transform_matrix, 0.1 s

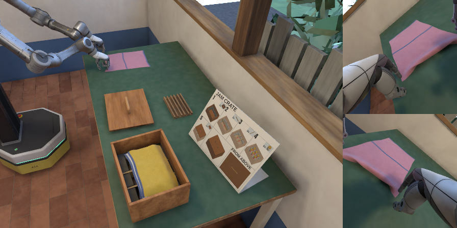R 682 -122 32, -7 0 -100, 100 0 -7, 18, tips 15 26 134, 16 73 135, 7 47 80, -11 44 71. L 682 109 32, -7 0 -100, -100 1 7, 18, tips 15 -26 135, 17 -74 135, 7 -48 80, -11 -44 71. Base. Camera 586 -1749 1046, 26 68 -68, 94 -34 2
right matrix: 0.000 0.998 -0.068 0.682 1.000 -0.001 -0.002 -0.122 -0.002 -0.068 -0.998 0.032; gripper: 0.018; thumb: 0.015 0.026 0.134; index: 0.016 0.073 0.135; middle: 0.007 0.047 0.080; ring: -0.011 0.044 0.071
left matrix: -0.009 -0.998 -0.066 0.682 -1.000 0.008 0.004 0.109 -0.004 0.066 -0.998 0.032; gripper: 0.018; thumb: 0.015 -0.026 0.135; index: 0.017 -0.074 0.135; middle: 0.007 -0.048 0.080; ring: -0.011 -0.044 0.071
base: 0.000 0.000 0.000

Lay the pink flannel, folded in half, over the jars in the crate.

right matrix: 0.000 0.998 -0.068 0.701 1.000 0.000 -0.003 -0.122 -0.003 -0.068 -0.998 0.032; index: 0.016 0.075 0.135
left matrix: -0.009 -0.998 -0.066 0.701 -1.000 0.008 0.004 0.108 -0.004 0.066 -0.998 0.033; index: 0.016 -0.075 0.135; middle: 0.007 -0.047 0.080; ring: -0.011 -0.043 0.071
